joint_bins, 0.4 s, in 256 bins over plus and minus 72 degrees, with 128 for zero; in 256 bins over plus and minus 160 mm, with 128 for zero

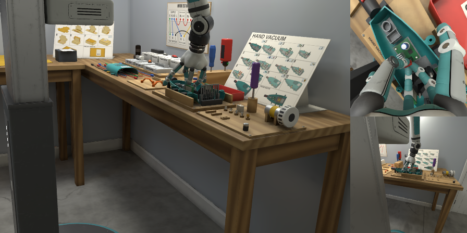R joints 10 49 113 43 27 40, 512 1 910, 1 31 -95, 2 -95 -31, 4, tips 0 -10 146, 90 -29 145, 6 8 146, -6 8 147, -92 -30 144. Torso joints 856. Base. Camera -221 -1229 1179, 46 84 -27, 88 -47 4

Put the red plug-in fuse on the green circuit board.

128 128 128 128 128 128 11 128 124 130 128 128 128 130 131 130 125 131 130 128 128 128 128 128 128 128
